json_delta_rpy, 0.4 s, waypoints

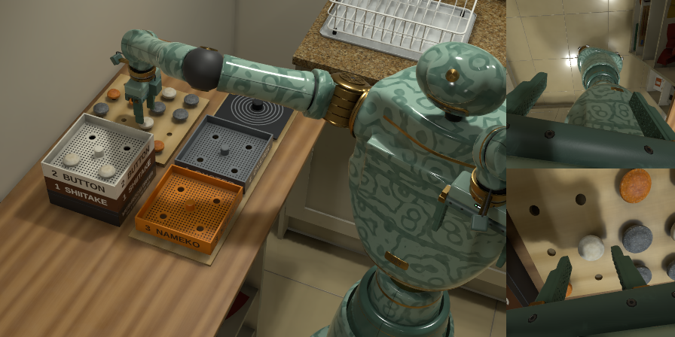R 185 -748 69, 0 0 -100, -95 -30 0, 54. L 309 162 377, 0 0 -100, 0 -100 0, 110. Base. Camera 1183 330 1327, -57 -41 -71, -62 78 5

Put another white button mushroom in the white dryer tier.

{"right": {"position": {"x": -0.5, "y": -0.5, "z": -31.8}, "rotation": {"roll": -0.1, "pitch": 0.0, "yaw": -0.5}}, "left": {"position": {"x": -0.1, "y": 0.1, "z": 0.0}}, "base": {"forward": 0.0, "left": -0.1, "turn_left": 0.0}}
